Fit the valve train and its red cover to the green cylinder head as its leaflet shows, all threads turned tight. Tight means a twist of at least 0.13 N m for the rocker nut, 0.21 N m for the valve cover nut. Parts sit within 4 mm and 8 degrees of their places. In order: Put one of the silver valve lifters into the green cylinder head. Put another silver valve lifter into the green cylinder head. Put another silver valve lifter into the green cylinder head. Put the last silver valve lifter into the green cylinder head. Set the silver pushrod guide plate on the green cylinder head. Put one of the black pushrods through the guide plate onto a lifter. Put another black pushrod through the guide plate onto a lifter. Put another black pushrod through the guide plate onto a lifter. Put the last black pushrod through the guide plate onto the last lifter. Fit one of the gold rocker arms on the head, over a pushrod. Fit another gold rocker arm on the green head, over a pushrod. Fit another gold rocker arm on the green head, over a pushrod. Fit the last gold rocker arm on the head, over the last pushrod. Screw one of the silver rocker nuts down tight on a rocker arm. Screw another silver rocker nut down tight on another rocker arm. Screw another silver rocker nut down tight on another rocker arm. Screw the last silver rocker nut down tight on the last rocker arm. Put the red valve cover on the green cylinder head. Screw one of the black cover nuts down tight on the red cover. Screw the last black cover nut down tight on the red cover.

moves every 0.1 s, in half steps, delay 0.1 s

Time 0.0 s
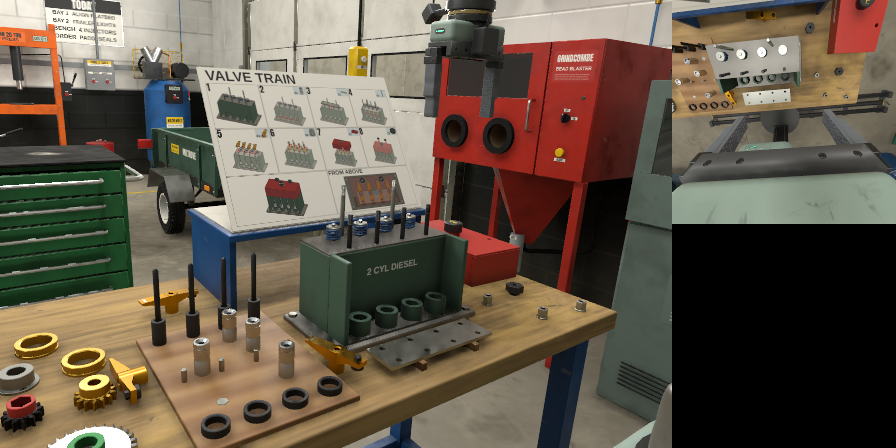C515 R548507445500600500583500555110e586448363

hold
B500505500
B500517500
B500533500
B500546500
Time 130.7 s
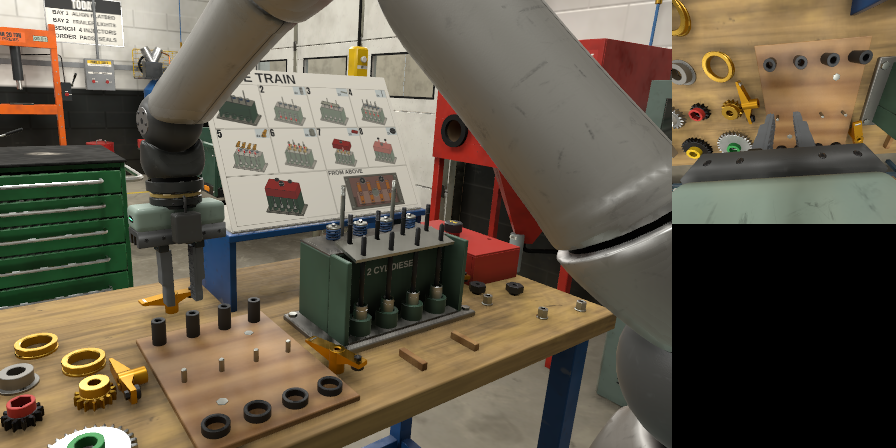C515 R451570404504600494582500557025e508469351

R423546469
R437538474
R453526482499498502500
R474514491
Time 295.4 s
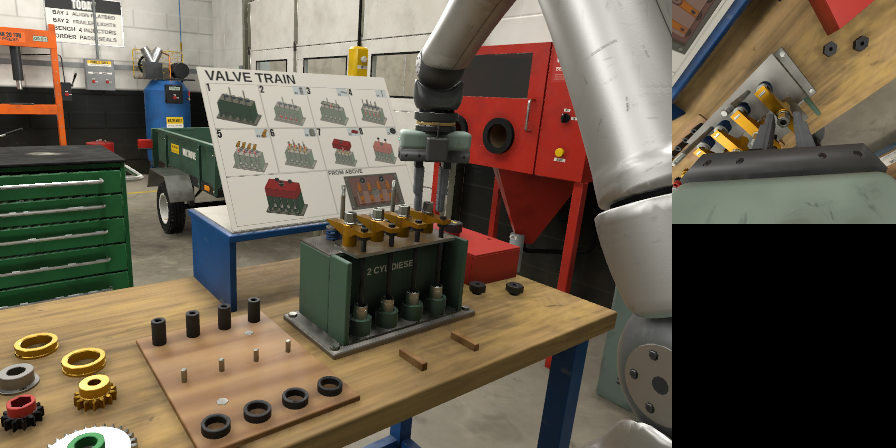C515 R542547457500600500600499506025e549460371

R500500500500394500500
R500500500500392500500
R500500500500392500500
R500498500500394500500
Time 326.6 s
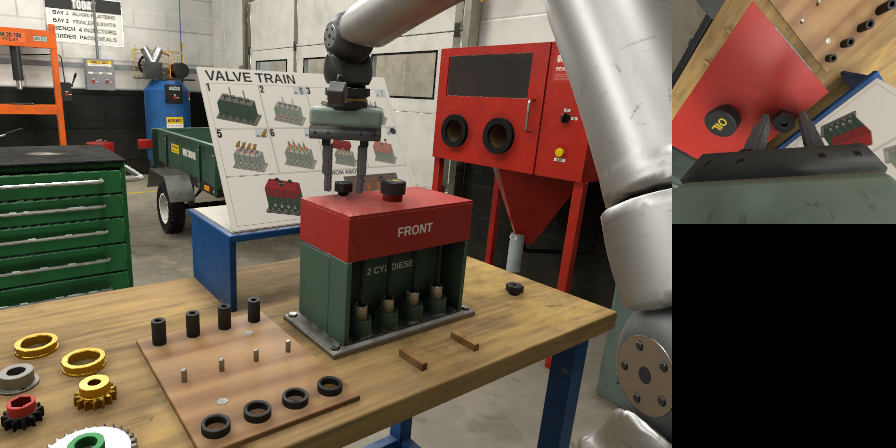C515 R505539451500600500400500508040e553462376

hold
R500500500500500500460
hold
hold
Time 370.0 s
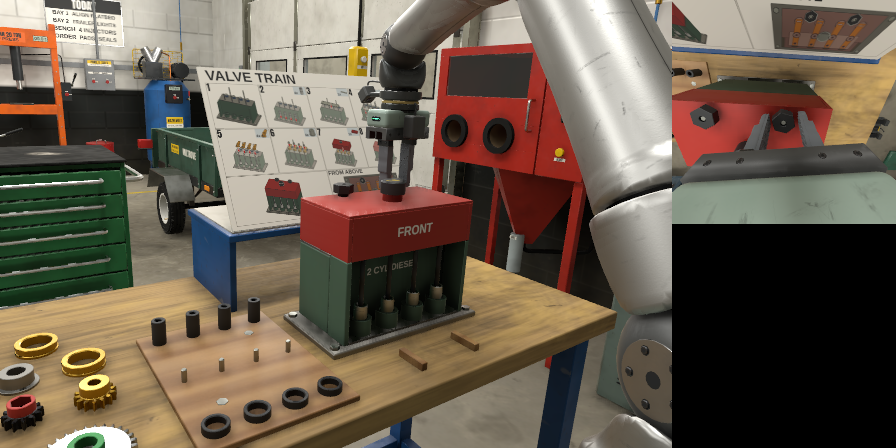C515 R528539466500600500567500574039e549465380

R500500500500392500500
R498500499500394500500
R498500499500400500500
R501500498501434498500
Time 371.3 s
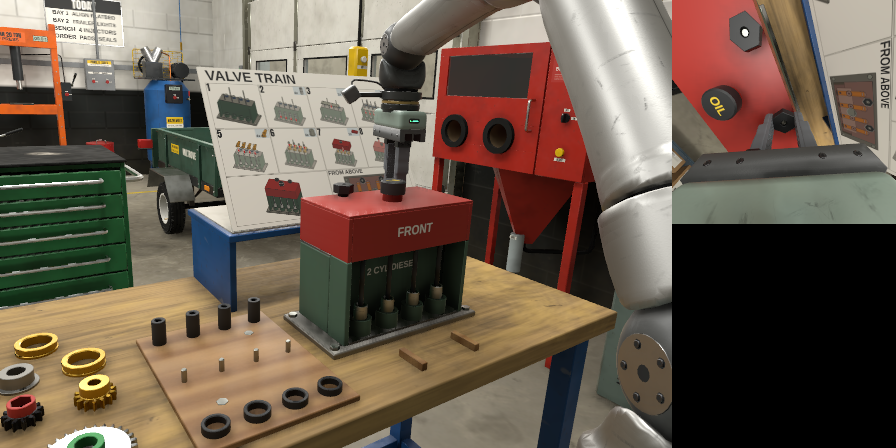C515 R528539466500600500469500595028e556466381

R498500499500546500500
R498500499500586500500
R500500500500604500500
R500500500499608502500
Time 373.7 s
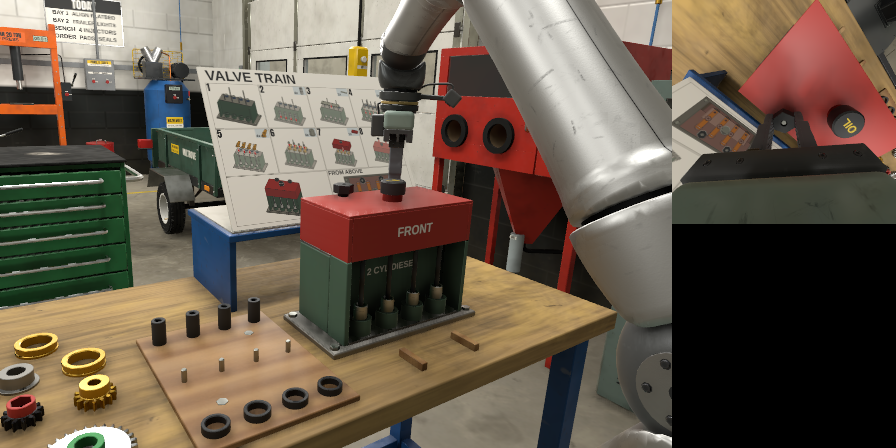C515 R528539466500600500490500401029e536467377

hold
hold
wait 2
R500478500
R502452497500500500513
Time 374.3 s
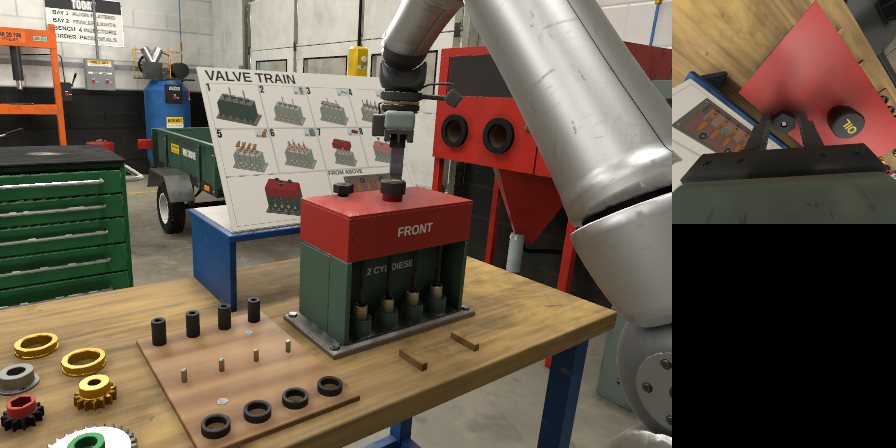C515 R528539466500600500489500401039e536467377

R509434489
R514426478500500500522
R528430456
R543440437500500500511
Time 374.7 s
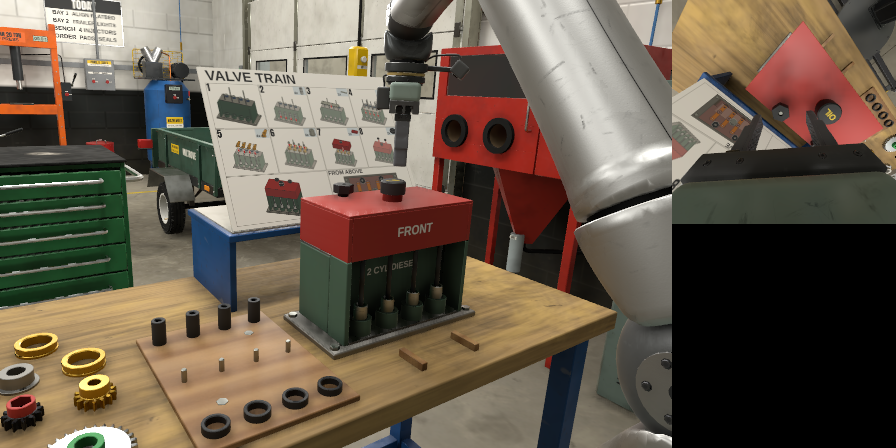C515 R530526464500600500489500401062e538464373

R549448426
R546452430498500499506
R538462444
R527472458
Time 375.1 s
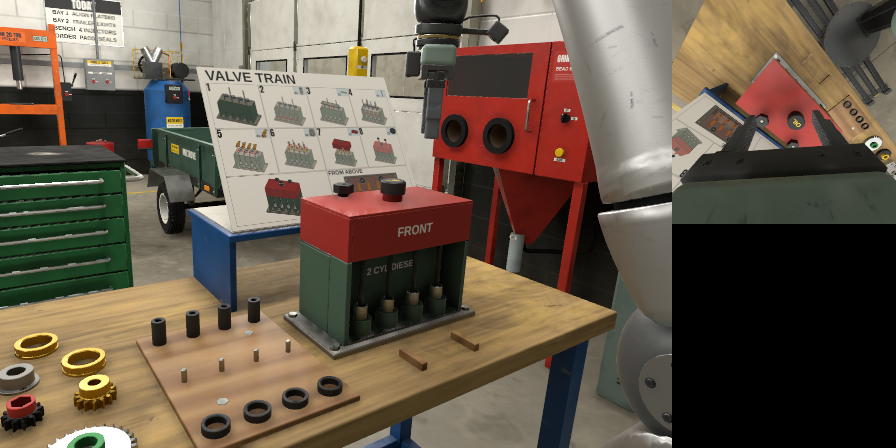C515 R540514449500600501489501401079e546453358

R514486478
R505496494
hold
hold
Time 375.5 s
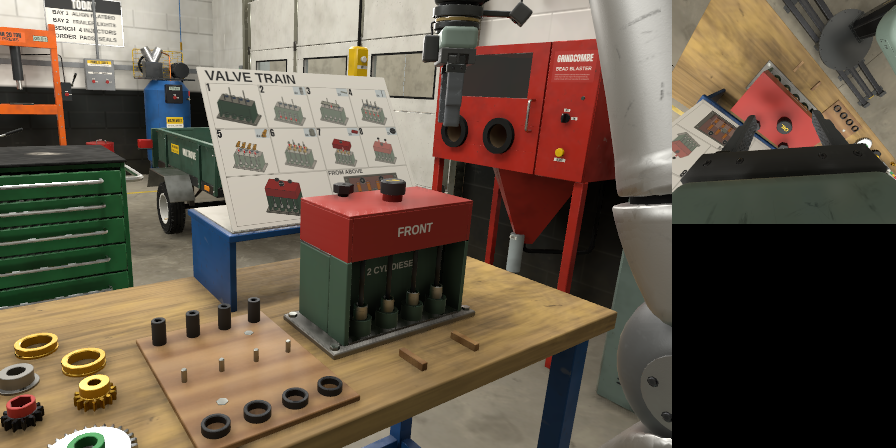C515 R543510443500600500489500401079e549451353

hold
hold
hold
hold
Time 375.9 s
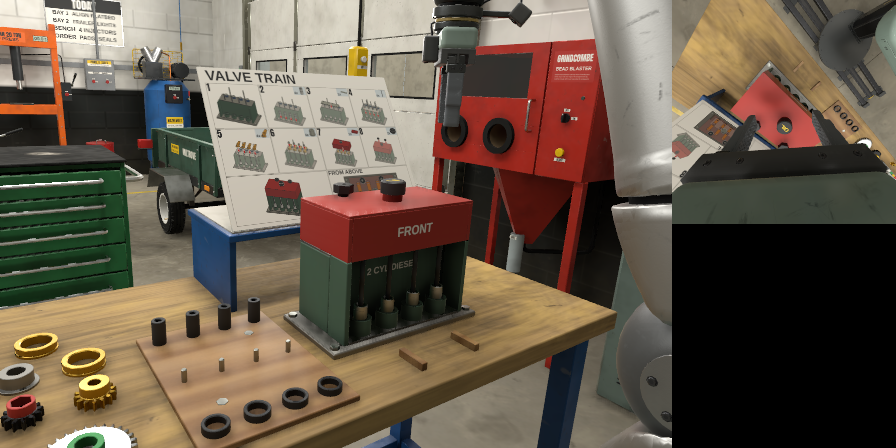C515 R544510443500600500489500401079e549451353

hold
hold
hold
hold
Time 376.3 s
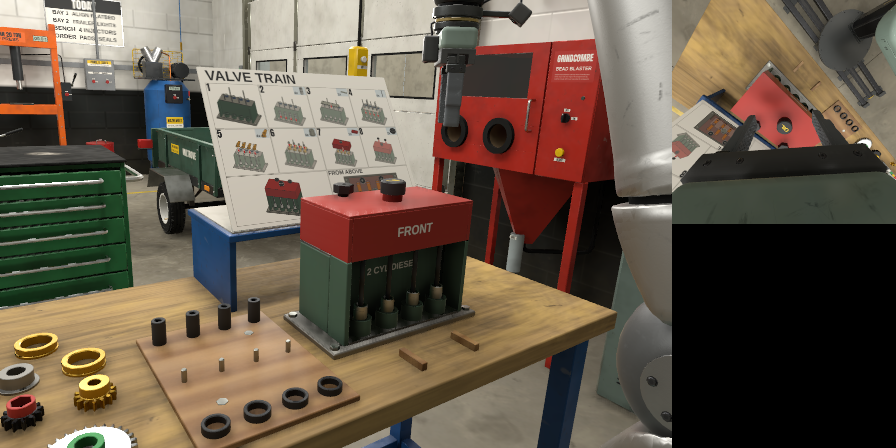C515 R544510443500600500489500401079e549451353

done
